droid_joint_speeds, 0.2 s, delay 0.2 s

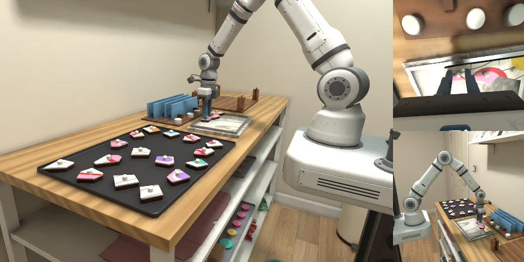R joints 16 34 109 0 37 -17, 548 -141 922, 0 0 -100, 1 -100 0, 26. Torso joints 538. Base. Camera 107 847 1200, 42 -85 -31, -89 -45 4

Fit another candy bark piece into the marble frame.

[-0.03, -0.11, -0.03, 0.00, 0.14, -0.01, 0.76, 0.000, 0.000, 0.000, 0.00]
